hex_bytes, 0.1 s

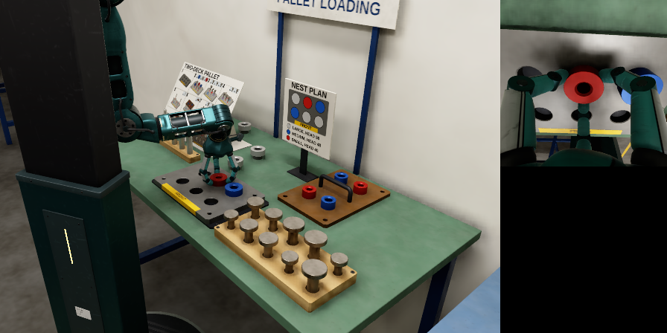R -93 653 1223, 0 100 0, 20 0 -98, 48, tips 0 -32 151, 28 16 151, -28 16 151. Base. Camera 1511, 1 45 90, 100 -1 0

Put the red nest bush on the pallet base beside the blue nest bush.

8078017FA800800800C6380073686090588889E708895894800800800
